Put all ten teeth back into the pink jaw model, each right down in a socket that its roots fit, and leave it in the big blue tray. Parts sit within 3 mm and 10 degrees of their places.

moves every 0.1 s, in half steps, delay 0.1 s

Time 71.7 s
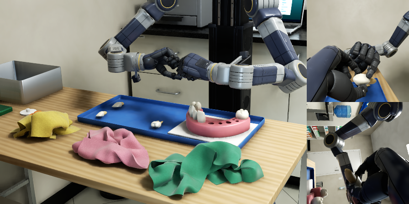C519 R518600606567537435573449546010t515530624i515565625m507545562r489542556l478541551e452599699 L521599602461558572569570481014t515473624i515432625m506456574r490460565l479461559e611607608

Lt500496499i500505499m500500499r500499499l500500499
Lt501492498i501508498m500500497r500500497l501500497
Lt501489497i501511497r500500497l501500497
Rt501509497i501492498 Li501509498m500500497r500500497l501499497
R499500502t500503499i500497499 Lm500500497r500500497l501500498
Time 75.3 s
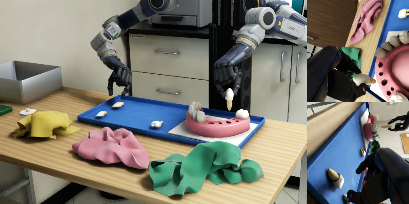C519 R460624634479575437590490458023t515521624i515573625m507544574r490540566l478539560e451584751 L549602557505597474594504534010t515470624i515436625m507455563r490457556l478459551e639582603

R503532503 L502552499503502503500
R502528501t500502500i500498500 L502546501
R501524502t501504500i501497500m500500499l501500499 L501540502e501518516
R501520502t500503500i500498500m499500500l501500500 L501534502
R501514502t500504500i500496500 L501528502
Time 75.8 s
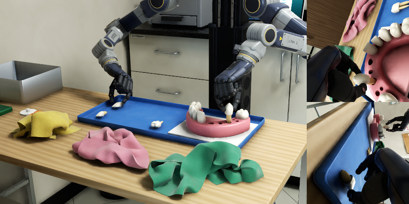C519 R461632634478575438590491458021t515522624i515571625m507544574r490540566l478539560e454588750 L549614556503597476594506533010t515470624i515436625m507455563r490457556l478459551e639589608

R501508502t500504500m500500501 L501524502
R501504502t500504500i500496500 L501518502
Rt500504500i500496500 L502510501t500493499i501507498
Rt500504500i500496500 L502502501t500498499i500503499
R500496500t500504500i500496500 L501494502t500501500i500499500
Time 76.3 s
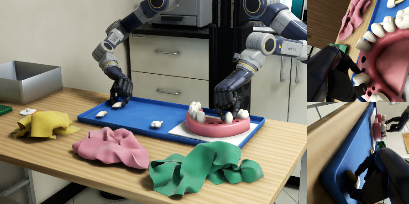C519 R461634634478575438590491458013t515528624i515567625m506544574r490540566l479539560e455589750 L549620556503597476594506533010t515470624i515436625m507455563r490457556l478459551e638592611

R500490500t500501500i500501500 L501482502t500502500i500498500
R502482501t500503499i500496499m500500499e489486499 L501470502t500503500i500497500
R504474501499498502500t501507498i501492498m500500497r500500498l500501498 L497462503504496499500t500504500i500496500
R506468498496498507500t501510497i502488497r500500497l501500497 L489462505510490497500t500502500i500498500m500501504r500502504l500501503
R512464492493496510500t501510497m500500497l501500497 L476460509519486495500m500502507r500501504
